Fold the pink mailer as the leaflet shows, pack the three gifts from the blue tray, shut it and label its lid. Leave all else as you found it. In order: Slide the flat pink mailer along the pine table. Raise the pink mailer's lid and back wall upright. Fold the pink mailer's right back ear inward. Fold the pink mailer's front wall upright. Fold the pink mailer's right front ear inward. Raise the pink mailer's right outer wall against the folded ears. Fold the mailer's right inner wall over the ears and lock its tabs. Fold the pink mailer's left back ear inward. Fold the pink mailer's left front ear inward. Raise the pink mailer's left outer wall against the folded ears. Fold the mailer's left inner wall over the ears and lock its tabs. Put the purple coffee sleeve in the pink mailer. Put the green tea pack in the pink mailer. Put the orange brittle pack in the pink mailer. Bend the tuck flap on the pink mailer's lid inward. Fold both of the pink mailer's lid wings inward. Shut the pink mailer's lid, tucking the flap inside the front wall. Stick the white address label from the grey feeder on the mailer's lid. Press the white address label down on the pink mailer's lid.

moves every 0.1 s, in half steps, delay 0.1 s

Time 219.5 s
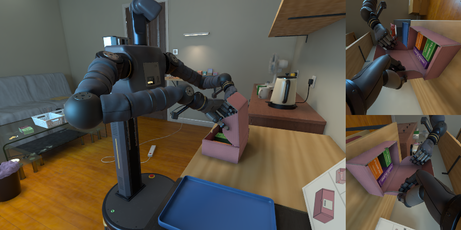C518 R553562413570565470544494590004t516531623i520547623m504552624r487551623l472552610e445531360 L582562459558565450561506579000t516457621i521443623m504442624r488437621l473432609e555544576

Rt501517495i500494498m501496499l501498499 Lr500501500
Lt502490496r500501500
R502500501499506502500t501517494i499493497m500496499 L497502496503496499500r500501500
R505502503498514503500r501495498 L496504491506488501500r500501500
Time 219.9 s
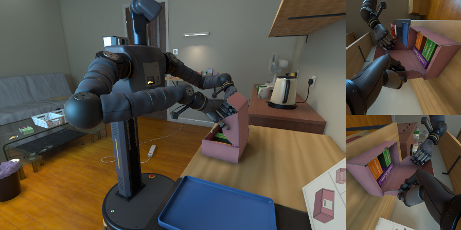C518 R553562413569565470544495590000t516533623i521546623m505549623r487551622l472552609e445531360 L582562459558565450561506579000t515457621i520443623m504442624r488439621l473433609e555544576

R508502507499520506500i499492497 L495506488509482500500r500501500
R509502505497522505500 L496508486509480500500r500501500
R507504504498516503500t501517495 L497508489507484499500t503490496r500501500
R504504505499508502500 L497508494503490499500r500501500
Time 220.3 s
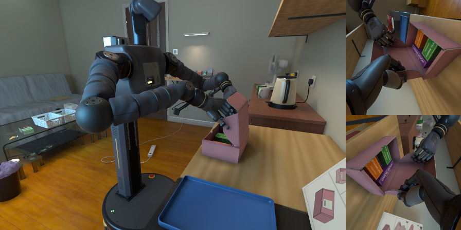C518 R554562414562567460556498583000t516533623i521545624m504548624r487549622l472551609e450535362 L581562457563567461551502586000t515457621i520443623m504443624r488440621l473433609e556547572

R501506503498504499500 L497508496501496498500i500506499r500501500
R500506504496500495500 L497510498497500496500m500502500r500501500
R496512507494500490500 L493514501496500491500r500501500
R492516509491500483500 L489520503492500486500t503489496i500507498m500502500r500501500l499501500
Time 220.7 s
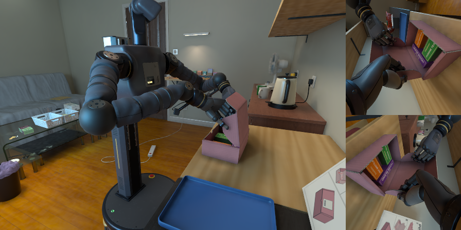C518 R554563415563565457558499582000t517533624i521545624m504548624r488548622l473550609e452537363 L580563457566565462549501587000t515457621i520443624m504444624r488441621l473433609e555549571

R489520508487500482500i498491496r500499499 L488524505487500482500i500507497m500503499r500501500
R488524509487500479500 L487528507487500479500t503488495r500501500
R488526509486500476500 L489532508486500476500i500508497r500501500
R488528509484500475500 L489534508486500476500r500501500
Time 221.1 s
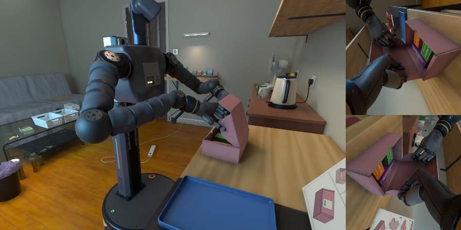C518 R551566417571551451558498582000t515533624i518546624m504547623r487548621l473550609e447544365 L577565458574551457549502587000t515457621i520444624m504444624r488442621l473434609e549553576

R489528508484500475500t502518493r500500501 L492534507486500476500
R489526508484498475500 L492534507486498476500r500501500
R491526504485498478500 L494534506488498477500
R492526502487500479500t502518494r501497498 L496534507488500480500
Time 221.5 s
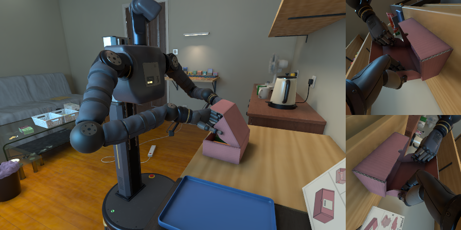C518 R549571418579531447557497582000t515533624i518546624m504547623r487548622l473550609e439554370 L575570460582531452549503587000t515457621i520444624m504444624r488443621l473434609e538560581

R495518502490500485500 L499528506493500484500
R497508501495500493500 L503518504497498494500
Ri502490496r500499500 Lt505487495r500501500
hold
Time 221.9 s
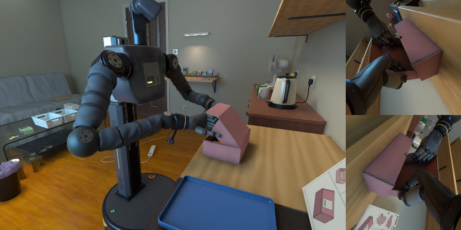C518 R548573418581521445556496582000t515533624i518546624m504547623r488548621l473550609e433560375 L574573461584521450550504587000t514457621i520444624m504444624r488443621l473434609e528565582

hold
Ri497493497m501499500
R502502501
Rt500513496i497495498m500499500 Lt507482492i500511496m500505498r500503499
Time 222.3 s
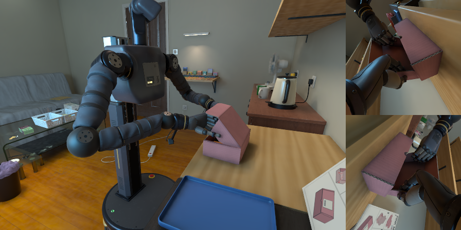C518 R548573418581521445557496582000t517533624i523545624m504547624r488548622l473550609e433560375 L574573461584521451550504587000t514457622i520444624m504444624r488443621l473434609e528566582

R500502496t500504499i501498499m500499499r500499500 Lt508474486i500515493m500507497r500504499l498501500
R498502492t500499500i502500500m500501499r500501500l500501500 Lt508473485i499516493m500508497
R498500492t500498500i502502501m499502500r500502500l500503500 Lt508473485
R494500494t500497500i502504502m499504500r500504500l500504500 Li498517493r501504498l498502500
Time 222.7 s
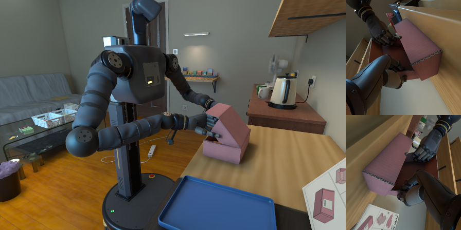C518 R547573418581521446556496583001t516531624i523546624m504548623r487549622l473551609e432560374 L574573461584521451550503587000t515456621i520444624m503444625r487444622l473434609e528566582

R479500504t500496500i502505501m499505500r500504500l499506500e486494497 Li500517492
R463498516t500498500i501513500m500510500r500509500l500508500e478496499 Li501518492
R446492527504504505500t499502500i498513499m500509501r501510499l499507500e473500503
R440488526510508510500t499502500i496513498m501507501r500508499l500507501e474498501
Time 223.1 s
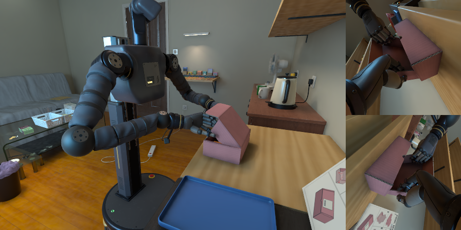C518 R542573420581521445557496582013t516528624i525554626m503557624r487557622l472559609e430559374 L574573461584521451550503587000t515456621i519444624m503444625r488444621l473435609e528566582

R453480506520510518500t499493500i499514500m501512501r500511499l500511501e488482489 Lt508472484r500503499l498501500
R468474480530512524500t500488500i499515501m500515501r500515500l500514501e496460470
R474466456541512532500t500489500i499511501m500513501r500511500l500511500e492428452
R476462441548510536500r500507500l500507500
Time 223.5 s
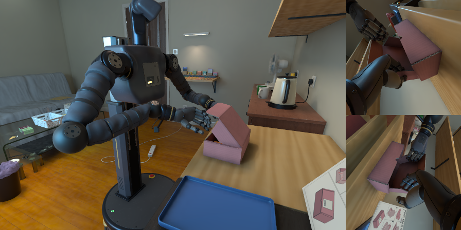C518 R531569419572543445564491577036t515521624i522573625m504572625r488572622l472573610e426555371 L574573461584521451550503587000t514456621i519444624m503444625r487444621l473436609e528566582

R477456439550508537500m500502500l500506499
R482452446550510537500l500503499
R499446465544516536500e514424471
R518440485535522536500
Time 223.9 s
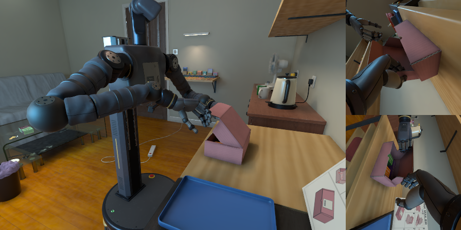C518 R526560407552576462573484567044t515517624i521576625m504576625r488576621l472579609e421533361 L574573461584521451550503587000t514456621i519444624m503444625r487444621l473436609e528566582

R540432502525528541500
R556426511518534546500
R563428519514540549500 Lt509472484m501509496l497500501
R561438525513544546500e669438530
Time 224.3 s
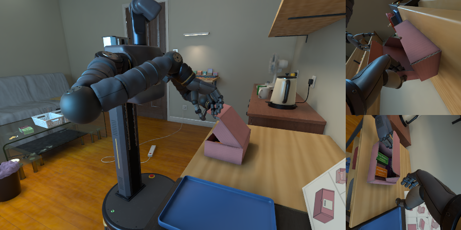C518 R534546408518593469588499547044t515517624i521576625m504576625r488577621l472579609e445527359 L574573461584521451550503587000t514456621i519444624m503444625r487444621l473436609e528566582

R556458531517548539500e632442535
R549480535522552531500 Ll497502500
R545500539526554524500
R545510543527556517500
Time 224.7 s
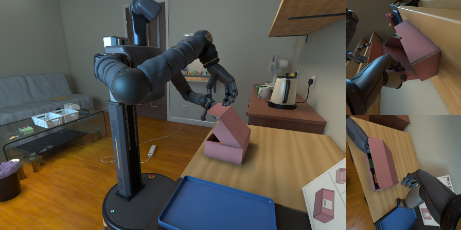C518 R544539416482597483597520514044t515517624i521576625m504576625r488577621l472579609e474517366 L574573461584521451550503587000t514456621i519444624m503444625r487444621l473437609e528566582

R543518549525558512500
R544524552526558507500
R544528552528560504500
R542532551527558501500 Lt507479489i501514494m501507497r500502499l498501500
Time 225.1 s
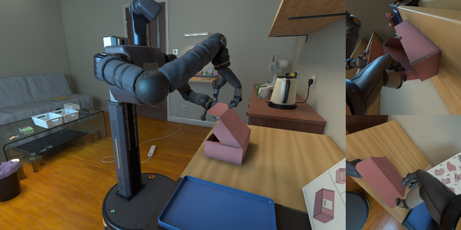C518 R552543428472595513593530478044t515517624i521576625m504576625r488577621l472579609e487519375 L574573461584521451550503587000t514456621i519444624m503444625r487444621l473437609e528566582

R535534545521550500500 L504506500t503492497i501505498m500502499r500501500l499500500
R526532535514538499500 Lt500501500i500499500m500499500r500499500l500499500
R512528523508522498500 L503506499t500502500i499498500m500498500r500498500l500497500
R498526512504508497500 L499504497t500502500i499497500m500497500r500497500
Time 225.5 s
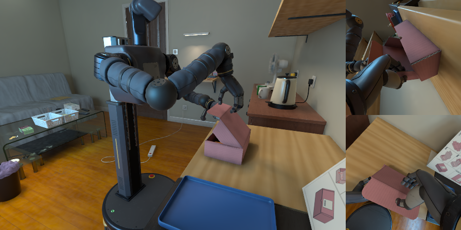C518 R559549437480592534581535453044t515517624i521576625m504576625r488577621l472579609e492525382 L574573461585521451550503587000t514458622i519443625m503443625r487443622l473437609e528566582

R486520508 L489500503500500500500m500498500
R481516510499500497500 L475496516t501499499i500501500
R484510507 L459492532501498503500
L452488544502494508500t501505500i500497500m500495500r500494500l499496500
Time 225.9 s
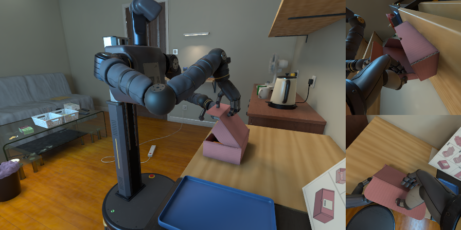C518 R557553439482592535581534452044t515517624i521576625m504576625r488577621l472579609e491529381 L571573463584522451549503587004t514460622i519441625m503441625r487440622l473435609e526566584

L473482552510492519500t500512502i501491501m500491500r500490500l499493500
L504478555517492530500t500513502i501490500l500495500
L533478555524494539500t500509502i502492500m501496500r501494499
R500504500t497502500 L554478555528496543500t500505501i502496500
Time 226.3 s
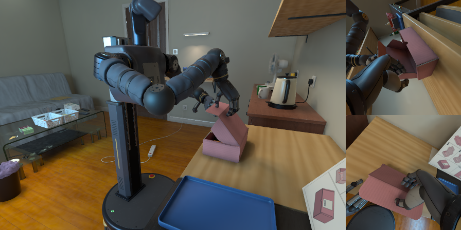C518 R556553440482592535581534452045t519516624i521576625m504576625r488577621l472579609e491529381 L566571474581540458545503589025t515471623i520432625m503429626r487430622l474429609e525558592

Rt494502500 L563480547528496548500i501500501r500500499l497500500
Rt493502500 L561484525525494550500i500502500m501506498r500502500
L555492503522494551500i500502500l499500500e549490461
Rt498501500 L565504482518494558500m500501500
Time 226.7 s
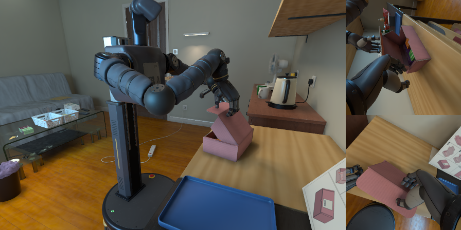C518 R556553440482592535581534452043t514518624i521576625m504576625r488577621l472579609e491529381 L578568482563572471541500591028t515474624i521431625m504431625r488430621l472429609e543533596

R500502500 L581516463511496566500
L589524451505498565500
L588530449503500559500
Rt501500500 L577534440501502547500
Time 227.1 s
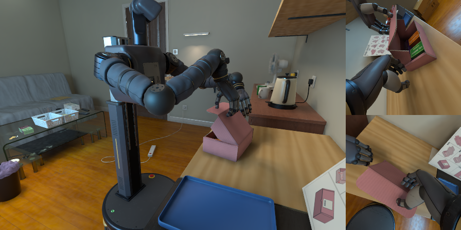C518 R556553440482592535581534452043t513518624i521576625m504576625r488577621l472579609e491529381 L594573475525594478537512592027t515474624i521432625m504432625r488431621l472429609e555543577

L560536426501504535500
L530536405502504524500
Rt501500500 L500534381503504515500
Rt501500500 L467532371503506511500
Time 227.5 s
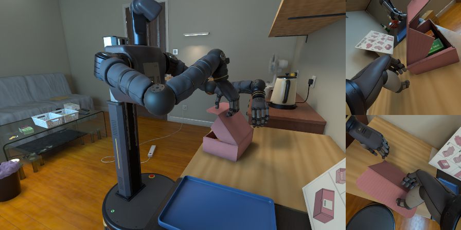C518 R556553440482592534581534452043t514518624i521576625m504576625r488577621l472579609e491529381 L603580457499598479536520591027t515474624i521432625m504432625r488431621l472429609e564548550

L443530376505508512500
L432526396507508513500
L428520416505506512500
L440514443503504506500
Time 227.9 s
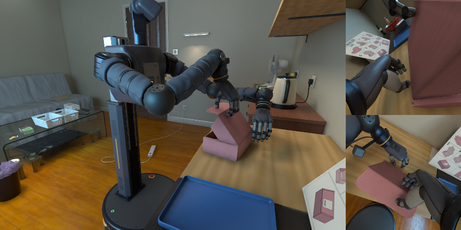C518 R556553439482592535581534452043t515518624i521576625m504576625r488577621l472579609e491529381 L591586432489598483540520589027t515474624i521432625m504432625r488431621l472429609e564550526

L459508470e493506487
L478502490e499502502
hold
hold
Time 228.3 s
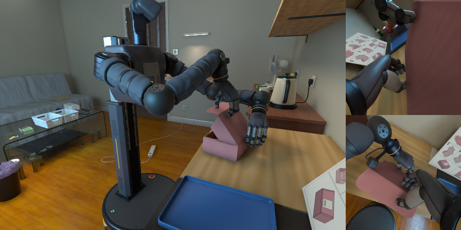C518 R556553439482592535581534452043t515518624i521576625m504576625r488577621l472579609e491529381 L583588426487598484541520589027t515474624i521432625m504432625r488431621l472429609e562551521

hold
R497506510487510482500 L500500500500506500500
R492514518476518466500 L500500500500510500500
R486516522472516459500e498504499 L497498501499512502500
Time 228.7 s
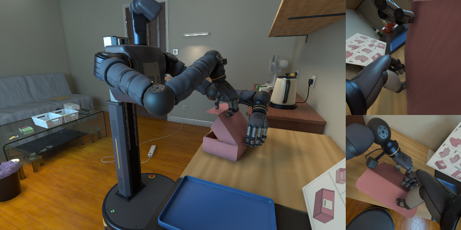C518 R556554440492595529581524447044t514517624i521576625m504576625r488577621l472579609e491529381 L583588426486598484543520588027t515474624i521432625m504432625r488431621l472429609e562551521

R487518520472510459500 L499500502500510500500
R487522515471506461500t501500500 L500500500500506500500
R486526513472502464500
R487526511472500464500t502501500
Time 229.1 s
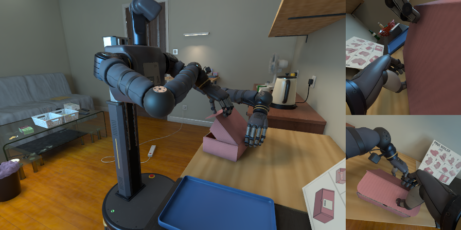C518 R555558443522597510579488440044t514517624i521576625m504576625r488577621l472579609e491531382 L583588426485598485548521585027t515474624i521432625m504432625r488431621l472429609e562550518

R489524508472500464500
R492524507472500464500e508510514
R494524506472500464500t501502500e512508516
R497524505471500461500t501502500e514510519 Lt501501500
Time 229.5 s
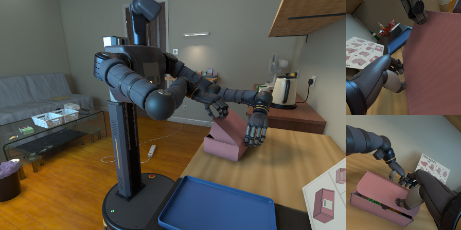C518 R553562444546588491572457446044t515516624i521576625m504576625r488577621l472579609e491534384 L583588426485598485548521585027t514474624i521432625m504432625r488431621l472429609e562550518

R499524502470500460500e512516523
R500522500470500460500t501503500e502534524
R501524498470502463500e491550520
R500524500475502470500e485554519 Lt502500501
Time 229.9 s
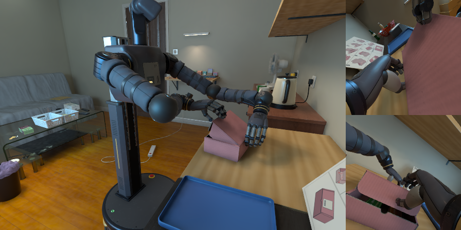C518 R553566445569568475555428458043t515518624i521576625m504576625r488577621l472579609e493538388 L583588426485598485548521585028t514475624i521432625m504432625r488431621l472429609e562549518

R499524502480500478500e482548515
R496526503486500483500e484538512
R494526503491500488500t500499500e486532513
R495518502495502493500 Lt503499500
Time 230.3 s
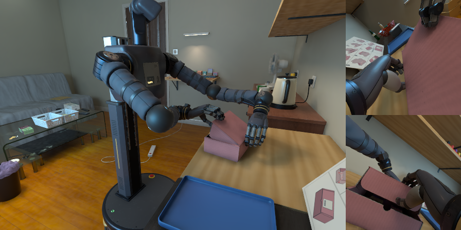C518 R552570445578553468543416467042t516519624i521576625m504576625r488577621l472579609e490548391 L583588426485598485548521585029t514476625i521432625m504432625r488431621l472429609e562550518

Rt499499500
R502504497498500499500t499499500
hold
R502502497t499499500 Lt503499499
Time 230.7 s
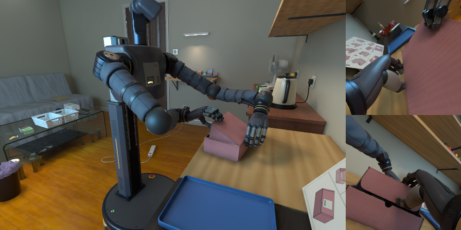C518 R552571446580551467541415468043t516518624i521576625m504577626r488577621l472579609e489550392 L583588426485598485548521585028t514475625i521432625m504432625r488431621l472429609e562549518

Rt498499500
R500508500501500503500t498499500
R499514502503500506500m500499499e485518498
R496516503509498512500e472528496
R495512502514500519500e464534494 Lt503501501
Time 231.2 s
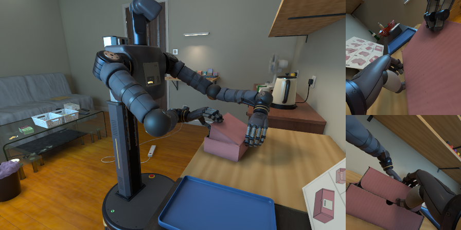C518 R551573446578554468544417467044t515517624i521576625m504577625r488577621l472579609e488552392 L583588426485598485549521585027t515474624i521432625m504432625r488431621l472429609e562549518

R494508503519500527500e460538498
R493510505524500534500e458540502
R493514505526500535500t501501500m500497500e469530503
R493518505525500533500i499499500r500498500e483516502
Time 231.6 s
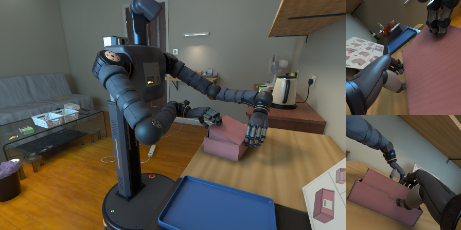C518 R549575447565573478560433455045t514517624i521577625m504578625r488578621l472579609e480559392 L583588426485598485549521585029t516476625i521432625m504432625r488431621l472429609e562549518

R494524503523500529500 Lt501499500
R496524503519500527500m500496500r500499500
R496522503515500522500
R499518502512500516500i501500500
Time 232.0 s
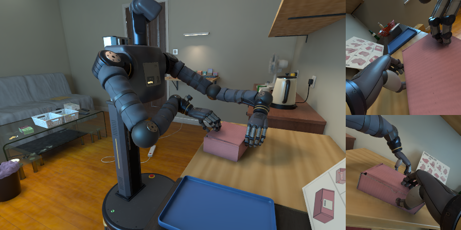C518 R548580449548587490571455447044t515518624i520576625m504577625r488576621l472579609e477562392 L583588426485598485548521585028t516475625i521432625m504432625r488431621l472429609e562550518

R499512502 Lt500499500
hold
Lt499499499
Rm500496500
Lt499500500
Rm501495500
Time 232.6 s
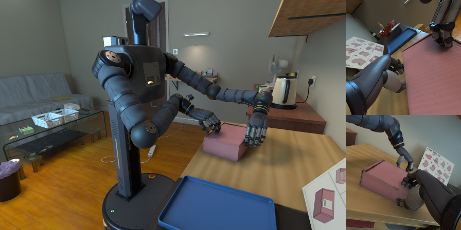C518 R547582449544590493573460445044t515518624i521576625m504577626r488576621l472579609e476563392 L583588426485598485548521585027t515474624i521432625m504432625r488431621l472429609e562550518

hold
Lt500501500
Rm500495499
hold
hold
L503500499
Rm500495499
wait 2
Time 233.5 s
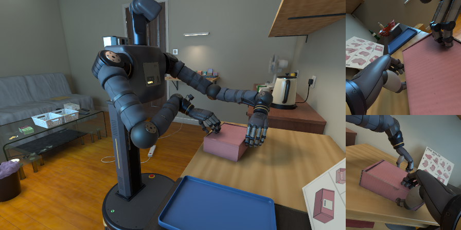C518 R547582449544590493573460445043t515518624i521576625m504577625r488576621l472579609e476563392 L583588426485598485548521585028t515475624i521432625m504432625r488431621l472429609e562549518

R493476501t500505500i500495500m500493500r500495500l500493500 L512492500t500508500i500491500m500491500r500492500l500492500
R488448498m500494500e514482492 L525482500t500517500i500483500m500484500r500487501l500483500
R490442476500496500500i500495500m500497500r500495500e504472472 L531464515503502495500m500485500r500486501
R494456449499494502500t500502500i500498500r500498500e479466447 L528450536508502491500m500491500r500491500
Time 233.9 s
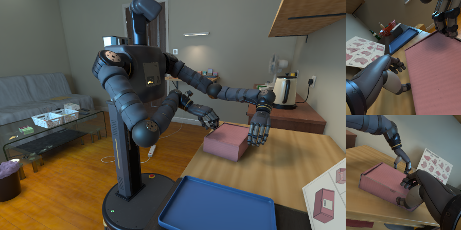C518 R546575448544590494574460446034t515522624i521571625m504571625r488572621l472573609e477561392 L586585427485598485548520585051t515486625i521419626m504420625r488421622l472416610e563548517

R495468415496488503500t500508498i500495499m500497499e445454419 L530434561513502485500
R496470388495484502500t500501500i500498500m500499500e413438401 L533426576518504480500
R494474371495484502500t500506499i500497499m500498500e388426396 L530442581519504483500r500499500
R491478364495484502500t500497501i500502500m500501500 L523462577516502488500
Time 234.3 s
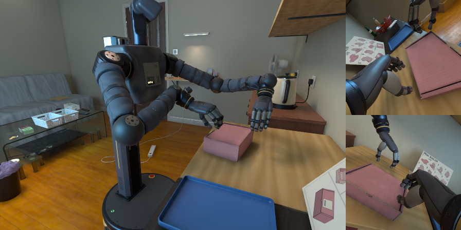C518 R545569429543590495579460454027t515526624i521568625m504569625r488570621l472572609e467551376 L594571441497600495552506585062t515492624i521415625m504415625r488415622l472412609e568540525

R489482363495482502500 L516474578514500492500
R484484365495482502500 L511478582513500493500
R476486367494484499500e373422468 L505486590512500495500
R466488369494486499500e381424484 L499490591510500494500
